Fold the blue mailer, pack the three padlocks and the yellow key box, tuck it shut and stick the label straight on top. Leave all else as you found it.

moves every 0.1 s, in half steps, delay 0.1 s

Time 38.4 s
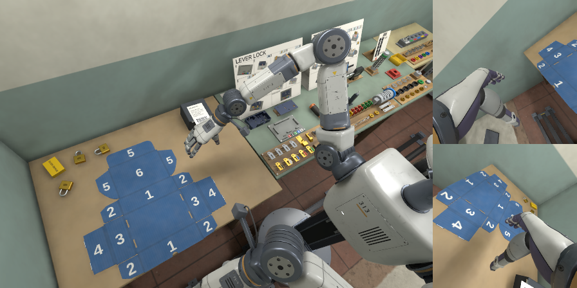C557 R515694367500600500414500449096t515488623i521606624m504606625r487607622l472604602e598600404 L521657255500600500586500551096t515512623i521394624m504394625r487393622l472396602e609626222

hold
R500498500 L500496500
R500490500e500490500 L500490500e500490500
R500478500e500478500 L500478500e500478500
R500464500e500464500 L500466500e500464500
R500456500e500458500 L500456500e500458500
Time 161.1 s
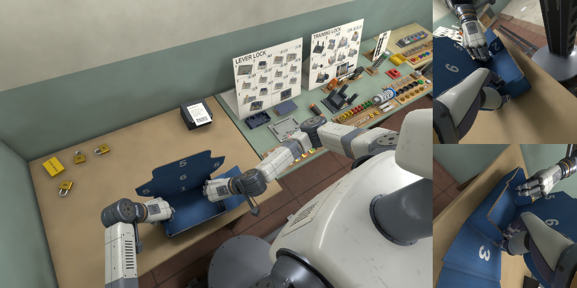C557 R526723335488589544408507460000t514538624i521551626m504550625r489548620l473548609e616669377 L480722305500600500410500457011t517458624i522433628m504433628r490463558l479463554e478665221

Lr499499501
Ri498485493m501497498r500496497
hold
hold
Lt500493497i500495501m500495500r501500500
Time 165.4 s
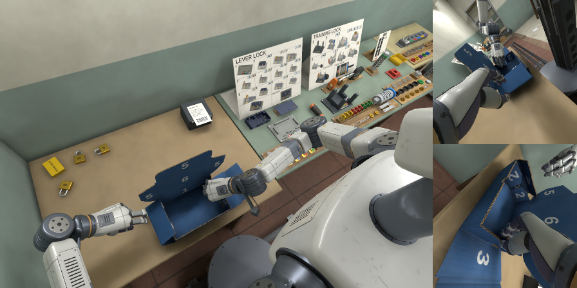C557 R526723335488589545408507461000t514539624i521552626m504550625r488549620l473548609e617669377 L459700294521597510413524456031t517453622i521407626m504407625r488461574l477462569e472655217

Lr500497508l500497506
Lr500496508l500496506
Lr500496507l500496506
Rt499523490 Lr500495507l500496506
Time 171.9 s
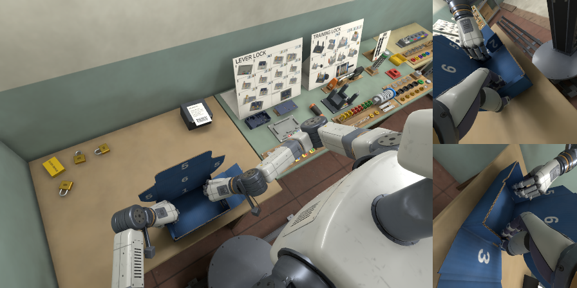C557 R527723335487589545408507461000t515539624i522552626m504551625r488549620l473548609e617669377 L484723303496600503413498451012t516461623i522434627m503434627r487436623l477453580e480664216

hold
Ll500501503
L492530488493496497500i499509498m500507498l500502502
hold
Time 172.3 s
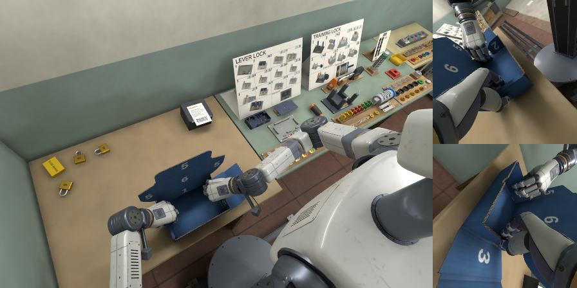C557 R527723335487589545408507461000t515539624i522551626m504551625r488549620l473548609e617669377 L484723303498600504413500451012t516461623i521434627m503434627r487436624l477453580e480664215

Ll501503502
Li499511497m502510497r501509497l499495505
Lt502477489i500512497
Lm501510497r501509497l498496505
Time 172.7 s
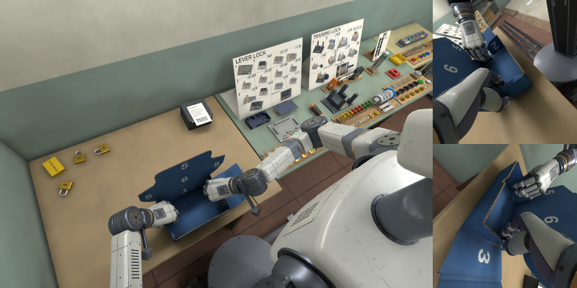C557 R527723335488589545408507461000t515539624i522551626m504551625r488549620l473548609e617669377 L484724303498600504413500451011t516461623i521434627m504435627r487436623l477452580e480664215

Ll499498504
Ll500500503
Ll500502502
Ll500503501
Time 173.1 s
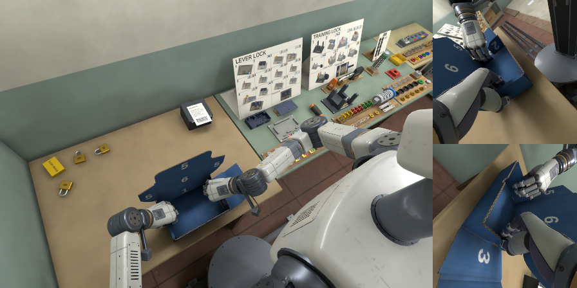C557 R527723335488589545408507461000t515539624i522551626m504551625r488549620l473548609e617669377 L484724303499600504413501451010t516461622i522435627m504436627r487437623l476452579e480664215

hold
hold
hold
L490532490488496506500
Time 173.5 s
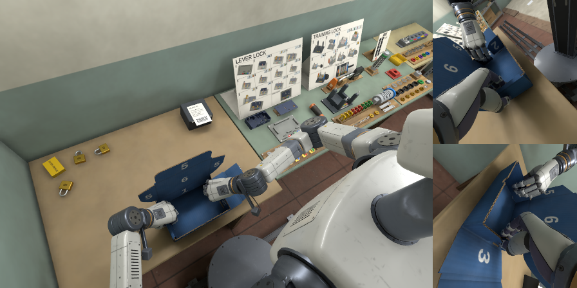C557 R527723335488589545408507461000t515539624i522551626m504551625r488549620l473548609e617669377 L484724303498600503413500451010t516461623i522436627m504437627r487438623l476452579e480664215

L492534491483496512500
hold
L490534490490496502500
Lt503478490l500497505
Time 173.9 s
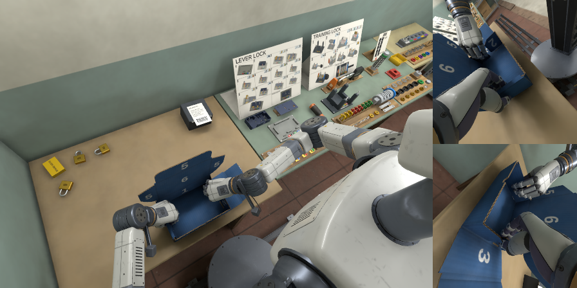C557 R527723335488589545408507461000t515539624i522551626m504551625r488549620l473548609e617669377 L484724303492600500413493451009t516461622i522437627m504437627r487439622l476454578e479664216

Ll499495505
hold
Rt501522491m500496498 Li499504499m500505499r500504499l499495505
Lt502478490i498510498m501510497r501508498l499495505
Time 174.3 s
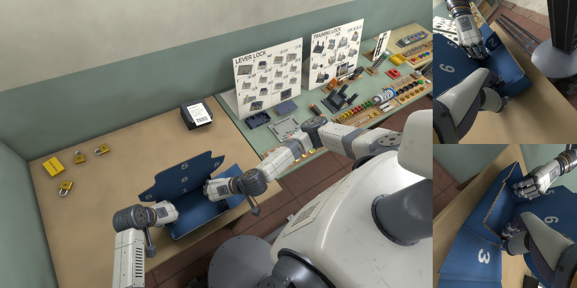C557 R527723335488589545408507461000t515538624i522551626m504551625r488549620l473548609e617669377 L484724303492600500413493450009t516460622i522436627m503436627r487438623l476452578e480664216

Lr501510498
Ll499497504
Li500510497l499499504
Ll500500503
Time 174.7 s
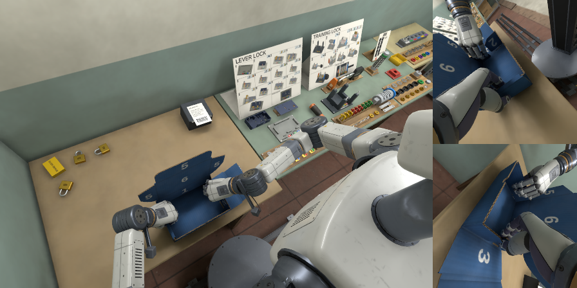C557 R527723335488589545408507461000t515538624i521551626m504550625r488549620l473548609e617669377 L484724303492600500413493450006t516459622i521439627m504439626r487440623l476451577e480664216

Ll500502502
hold
hold
hold
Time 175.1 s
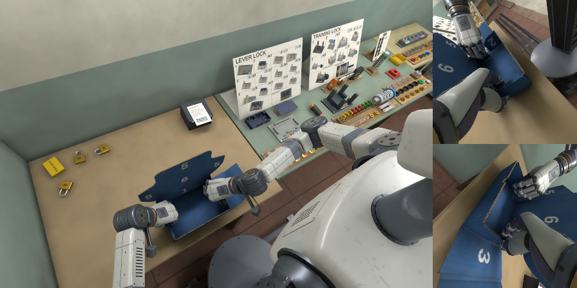C557 R527723335488589545408507461000t515538624i521551626m504550625r488549620l473548609e617669377 L484724303491600500413492451004t516460622i521440626m504441626r487442623l476452576e480664216

L495534491485496509500
L496538492481496518500
L496538492483496515500
L493536489488496506500t503479490l500497505
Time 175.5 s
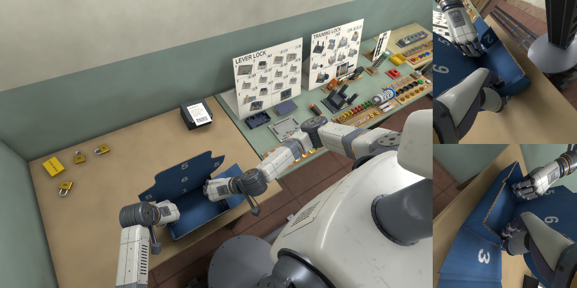C557 R527723335488589545408507461000t515538624i521551626m504550625r488549620l473548609e617669377 L484725303482598494415481451005t516460622i521440626m504441626r487442622l476455575e479664218

Li499507498l500496506
Li499508498
hold
Lt501492497i500498500m500497500r500497500
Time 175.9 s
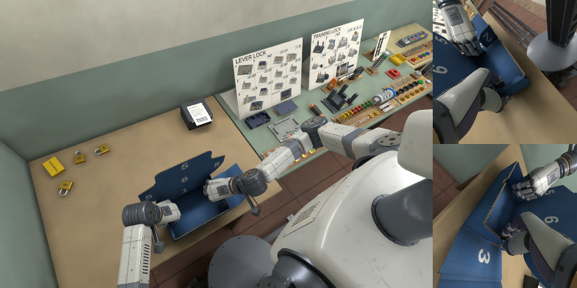C557 R527723335488589545408507461000t515538624i521551626m504550625r488549620l473548609e617669377 L484725303481598494415481451005t516460622i521440626m504440626r487441622l476455575e479664218

Lt499500500i499494500m500493499r501492500
Li499490501m501492500r501489502l500496506
Li498488501m501492500r502488502l500496506
Li500489501m500490501r501489501l500496505
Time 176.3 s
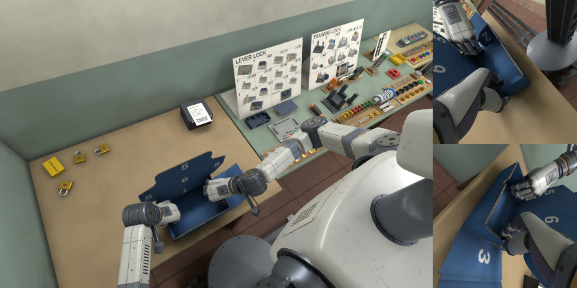C557 R527723335488589545408507461000t515538624i522551626m504550625r488549620l473548609e617669377 L484726303480598494415480451015t515461622i519430627m505432626r488430624l475454571e479665217

Li501491500m499490501r500491500
Li501492500m499490501r499492499l501496505
Lt501499500i501492499m500490500r499492499
Li501491499m500490500r499491499l501497505
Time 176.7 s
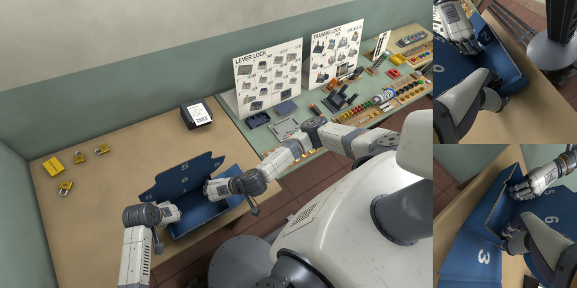C557 R526723335488589545408507461000t515538624i522551626m504550625r488549620l473548609e617669377 L484726303480598494416480450027t515460622i520418627m504419627r488419624l474453569e480665217

Lt501500500i501492499m500491499r499491499l501497505
Li500490499l501497505
Li500489499l501497505
Li500489498l501497505
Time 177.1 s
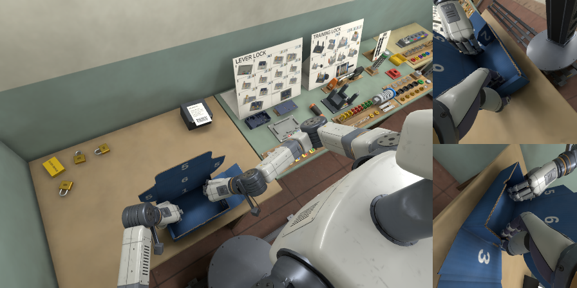C557 R526723335488589545408507461000t515538624i522551626m504550625r488549620l473548609e617669377 L483726302481598494416480450034t516460622i521411626m504410626r487410623l474451569e479665217

Li501489498l501497505
L495516493493500492500i501491498l501497505
L486502489501500480500i501496499
L480478486507500472500i500504501l501497505
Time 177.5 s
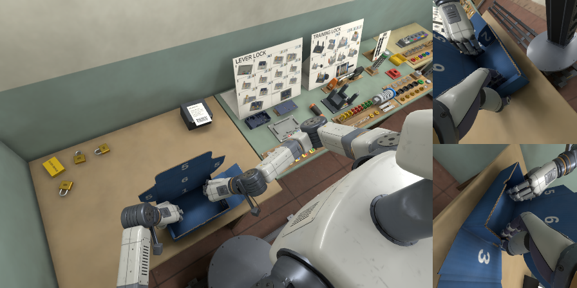C557 R526723335488589544408507461000t515538624i522551626m504550625r488549620l473548609e617669377 L483726302486599495415485450039t516460622i522402624m504410626r487410623l474449570e479664216

L482444488507500475500i500507502l501497505
Rl498500500 L489420494507500482500i499506501l500496505
Ri498482491m501496498l500500499 L496418499503500490500r500499499l500500503
L500440500501500493500m500499500l501504502
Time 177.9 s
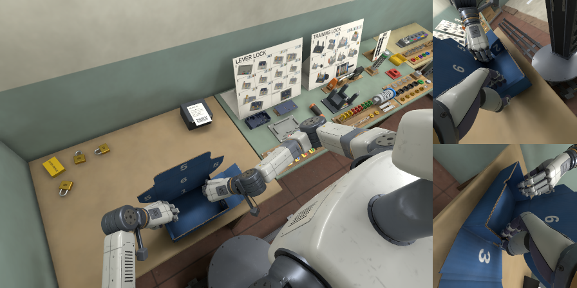C557 R526724335488589544408507461000t515538624i520551625m504550625r488549620l472548609e616669377 L482712301499600500413499450036t516460622i521409626m504410626r487409622l474446577e477660213

L500468500l501504501
Ll501504501
Ri499481491 Ll501502502
Ll501502502
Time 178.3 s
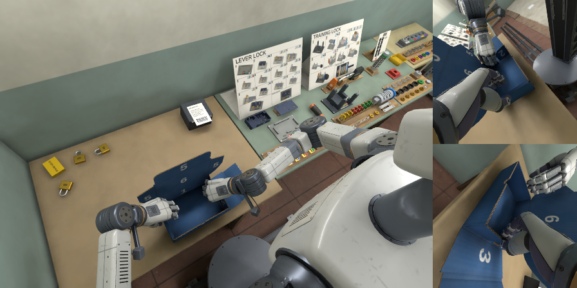C557 R526724335488589544408507461000t515538624i520551625m504550625r488549620l473548608e616669377 L482709301500600500413500450036t516460622i521409626m504409626r487409622l476451578e476658213

L499502502l501501503
Ll500500503
Ri498482491 Lt499502502i500496500m500496500r500502500l501503501
Lt501492500i500495500m500492500r500513500l500504494
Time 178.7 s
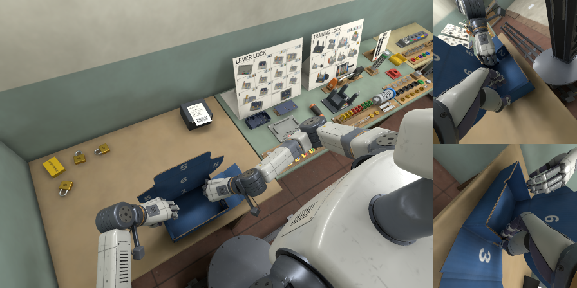C557 R526723335488589544408507461000t515538624i521550625m504550625r488549620l473548608e616669377 L481709301500600500413500450038t516461623i521408626m504408626r487409622l476452582e476658213

Lt501492499i500495500r497509502l501504494
Li500496499r498513499l501504494
Li500497500r499513498l501503494
Lr501513498l501503494
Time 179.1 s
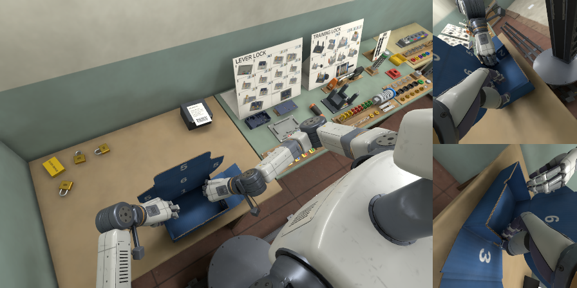C557 R526724335488589544408507461000t515538624i519550625m504550625r488549620l473548608e616669377 L481709301500600500413500450037t517453622i521402625m504401626r485426621l477458573e476658213

Lr501512497l501502494
Lr502512496l501502494
Lr502512495l501501494
Lr502511495l501501494
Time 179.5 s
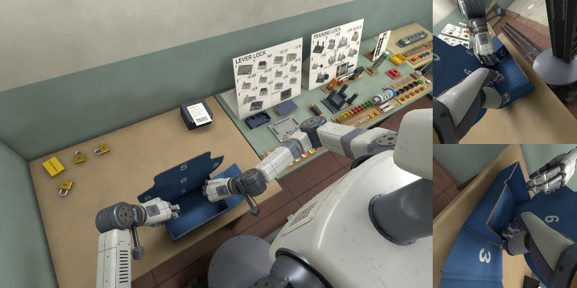C557 R526724335488589544408507461000t515538624i519550625m504550625r488549620l473548608e616669377 L481709301500600500413500450037t517453622i521401626m504401626r488443616l479460564e476658213

Lr501511494l500501494
Lr501511494l500501494
Lr501510493l500501495
Lr502509493l500501496
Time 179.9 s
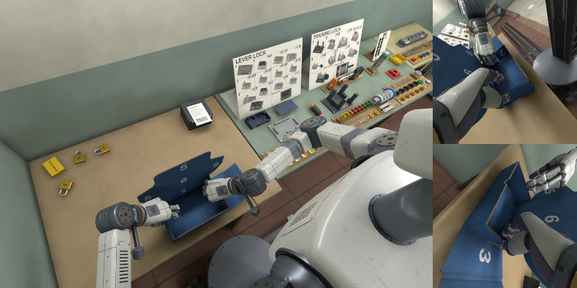C557 R526724335488589544408507461000t515538624i519550625m504550625r488549620l473548608e616669377 L481709301500600500413500450037t517453622i521401626m504401626r488456609l479461558e476658213

L500504500r502509492l500501497
L498516499500498500500r503508492
L497530497r501508491
L497544495500498500500r500507491
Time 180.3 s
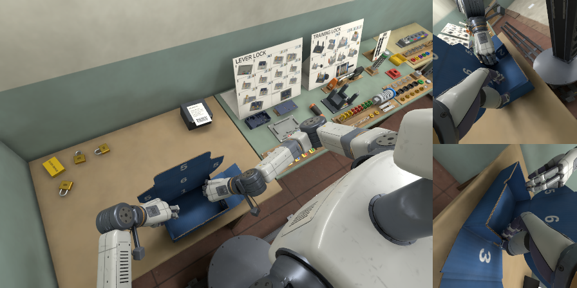C557 R526724335488589544408507461000t514538624i519550625m504550625r488549620l473548608e616669377 L481712300500600500414500449037t517453622i521401626m504401626r492466598l479462555e476659213

L497548495r500507491
L503542500r500506490
L507530503r501505490
L509516505r501504491
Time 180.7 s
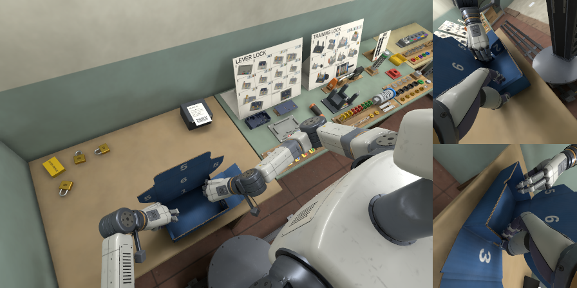C557 R526724335488589544408507461000t515538624i519550625m504550625r488549620l473548608e616669377 L482720300500600500414500449037t517453622i521401626m504401626r492475584l479462555e478662213

Lr500502493
Lr500500495
Lt501497498r500499496
Li501501500m500503500r500499496
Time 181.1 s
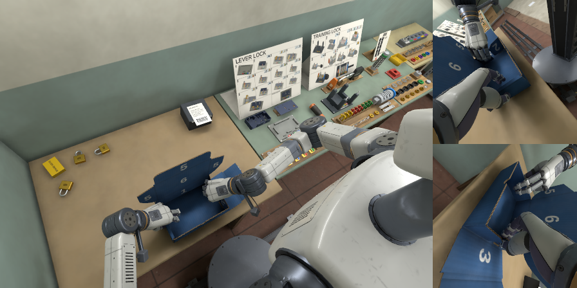C557 R526724335488589544408507461000t514538624i519550625m504550625r488549620l473548608e616669377 L482721300500600500414500449037t517453622i521401626m504401626r492476578l479462555e479662214

Li501509501m500514500r500499496
Lt500496497i501514502m499512501r500498497
Lt500495497i502514501m498508502r500498497
Lt499494497i501512501m499507502r500498497
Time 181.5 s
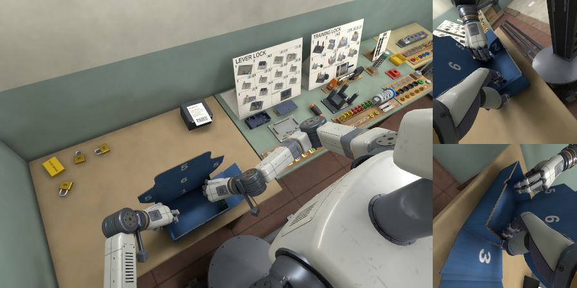C557 R526724335488589544408507461000t514538624i519551625m504550625r488549620l473548608e616669377 L482721300500600500414500449022t517451619i522415627m503413627r492474573l479462555e479662213

Lt499493496i500511500m500508502r499498496
Li500510500m500509501
Lt500495498i499510500m500510500r500498497
Lt501497500i499509499m500511499r500498497
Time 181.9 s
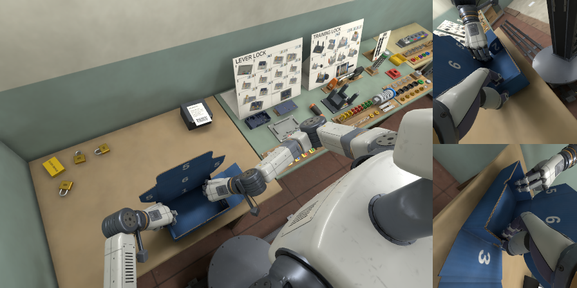C557 R526724335488589545408507461000t514538624i519551625m504550625r488549620l473548608e616669377 L482721300500600500414500449008t517448618i523426628m503424629r491472569l479462555e479662213

Lt502500502i499510499m501511499r500498497
Lt502502503i499512498m501511498r500498497
Lt501503503i499512498m501512497r500498497
Lt500502502i499512498m501513495r500498497
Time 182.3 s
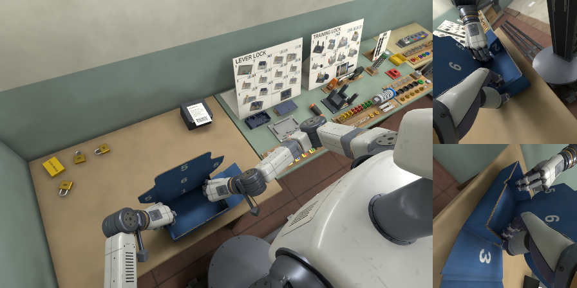C557 R526724335488589544408507461000t514538624i519550625m504550625r488549620l473548608e616669377 L482721301500600500414500449006t518454623i522433627m504433628r491469565l479462555e479662214

Rl499500500 Li499512497m501513495r499498497
Lt499496497i499513496m500513494r499497498
hold
Lt500494497i500505499m500505499r500497498
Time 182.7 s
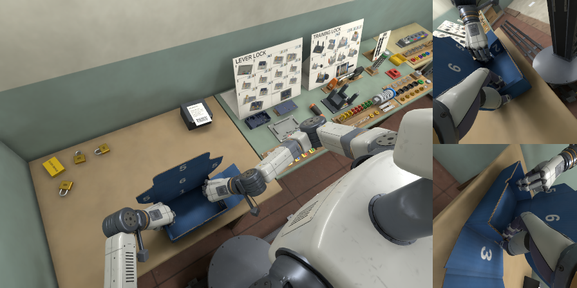C557 R526724335488589544409507460000t514538624i519550625m504551625r488550620l472549609e616669377 L482721301500600500414500449005t516460624i521439626m503439626r490466562l479462555e479662214

Rt503523491i500483492m500496498 Lt500488495i500508499m501508499r500497497
L497506497t499489496i501502500m501502500r500499499
L498512499500498500500r500499499
Ri499485493 L498518499t498490496i500503499m500503498
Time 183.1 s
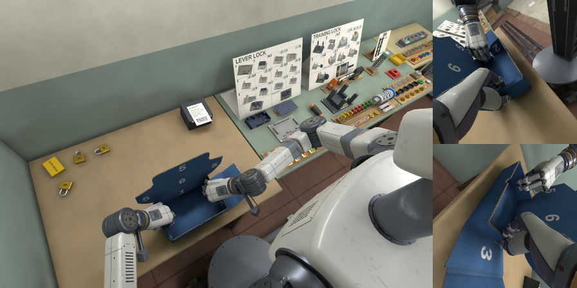C557 R526724335488589545409508460000t514537624i520550625m504551625r488550620l472549609e616669377 L482722300500600500414500448005t516458623i522438627m504438627r490463560l479462555e479662214

L500520500m500504498
Ri498487494 L500526500t499492497i499505499m500505498
Rt503524490i496491496r501497498l500498500 L500528500t501492497
Ri497489494m500497498 L498534499
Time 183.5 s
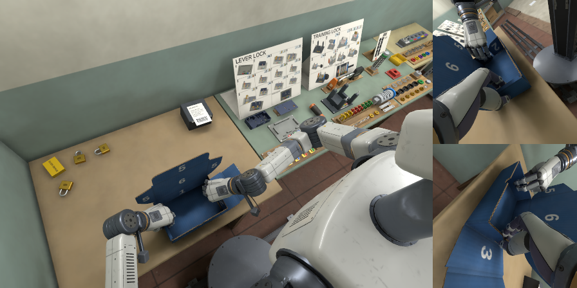C557 R526724335488589545409507460000t513537624i519550625m504551625r488551620l471550609e616669377 L482723301500600502414501448005t515459623i521439627m504439626r491463558l479462555e480663214

Ri500484492l501497499 L498540499t503491497i500503499
L498542499m500503499
Li500502500l501500500
Ri499487495r500497499l502497499 Lm501502500
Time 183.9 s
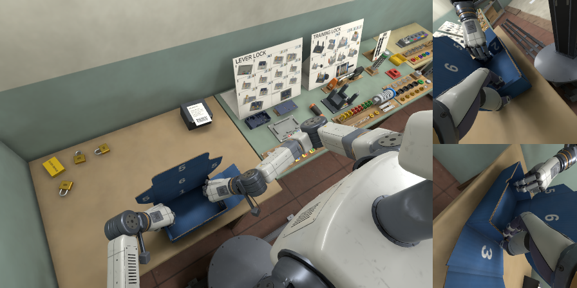C557 R526724335488588545409508460000t514537624i522549625m504551625r488551620l471549609e616669377 L482724301498600504414500449006t516461624i522440627m504440626r491462555l479462554e480663213

Lt501493498r500500502
Ri497490496 L497528495
Rt504524490i494495497m500497499 L497510495
Ri495493497 L497502495
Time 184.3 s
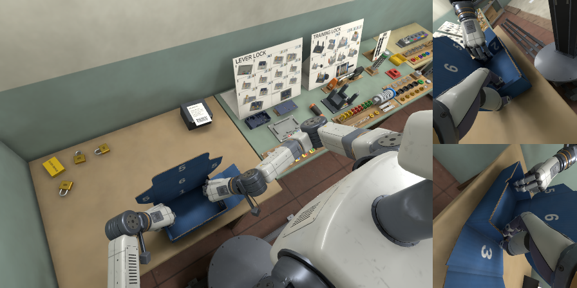C557 R526724335488589545409507460000t514538624i522551625m503551625r488551620l472549609e616669377 L482723301498600503414500449006t516461624i522440627m505440626r491462556l479462554e480663213

Ri497488495 L495502496t500492498
Ri498484494m501495499l502497499 L497502497m500503499
Li500504499
Rt505524491i499483492m501495498
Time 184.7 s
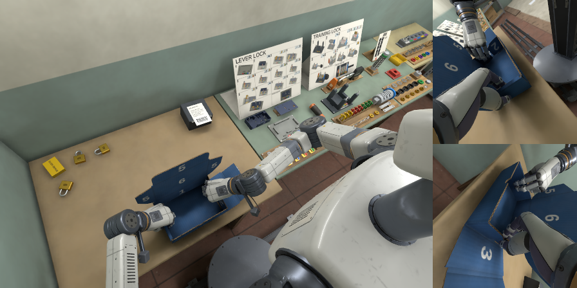C557 R526724335488589544409508460000t514538624i517550625m504551626r488551620l472549610e616669377 L482723301499600501414500449006t515460624i522439627m505439627r491462557l479462555e479663214

Ri502481491 Li500503499
Ri501483492e508504493 Lm501504499
Rt504526489i499487494e520520478
Re531536461
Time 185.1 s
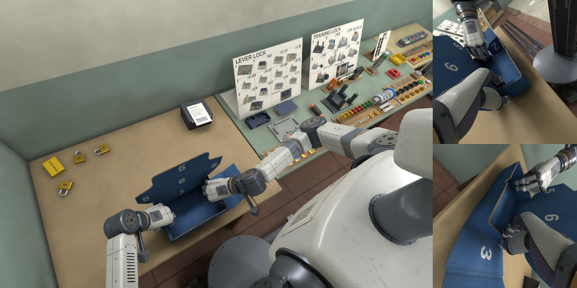C557 R526723335488589545409508460000t515537625i525548625m504550625r488550620l473549609e617670376 L482723301500600501414500449006t515460624i522439627m506439627r491462557l479462555e480663214

Ri497489495e537544451
Ri494495498r501497499e536544446
Ri495492496e535540444
R502504504t504524490i498486494l501497498e529532451
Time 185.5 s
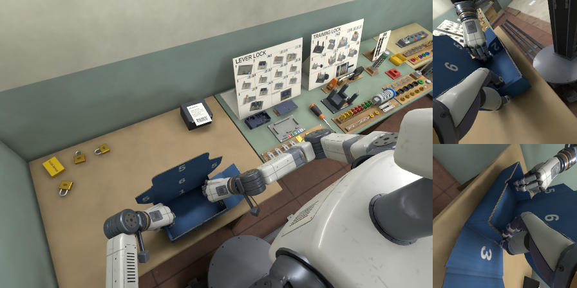C557 R526723335488589544409508460000t515538624i521551626m504551626r488551621l473549609e624678366 L482723301500600501414500449006t515460624i522439627m506439627r491462557l479462555e480663214

R502504504500502500500e517518470
hold
hold
Rt503520492i498489495m500496498l501498499
R502498501t501508498i499496499m500499500r500499499l501499500
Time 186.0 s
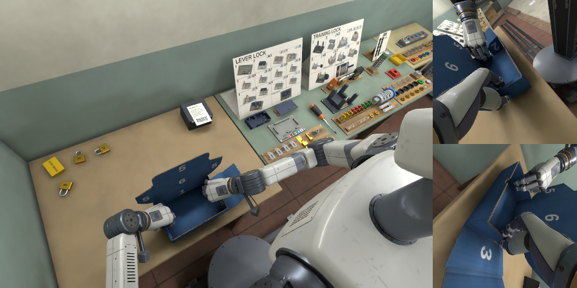C557 R526723335488589544409508460000t515538624i523550626m504551626r488551620l473549609e626681363 L482723301500600501414500449006t515460624i522439627m506439627r491462557l479462555e480663214

R503484493t500499500i500501500m500501500r500501500l500501500
R505464484t500497500i500504501m500503500r500503500l499503500
R506450477t500496499i501508501m500505500r500504500l499503500
R510444478497500500500t500486499i500516500m500514500r500514501l500522500
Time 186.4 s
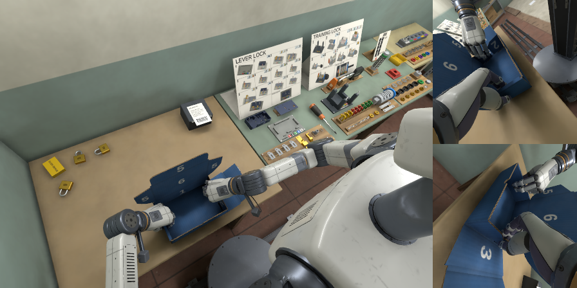C557 R527718333488589544408508461005t515534625i523554626m504554626r488553620l472552609e625681362 L482723301500600501414500448006t515461624i522439627m506440627r491462557l479462555e480663214

R526444493487498497500t500476500i500527500m500524500r500526501l500528500
R543444514475494493500t500482500i499518499m500519499l500524500 Lm500503499
R558448534466492491500i498513499m500513499l501513499
R560452541463490491500t500498500m500506500r499505500l500506500
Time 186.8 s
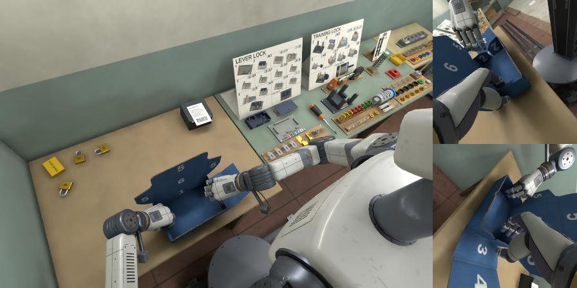C557 R533708332490593534410506458047t515514624i523576626m504576625r488578622l472579610e631676369 L482723301500600501414500448006t516461624i522439627m506440627r491462557l479462555e480663214

R555460537467492494500 Li500502500m500502500
R541468528474494494500l500501500
R523482516483496496500
hold
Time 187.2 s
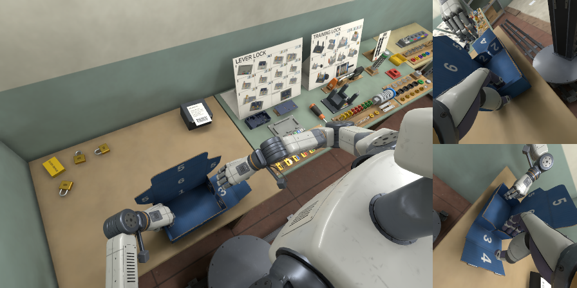C557 R543701338493599513412500452052t515513625i521580625m504580626r487580622l472583609e641666377 L482723301500600501414500448006t516461624i522439627m506440628r491462557l479462555e479663214

R500500503498500499500
hold
hold
Rt500516500i500511500m500512501r500491500l499489501
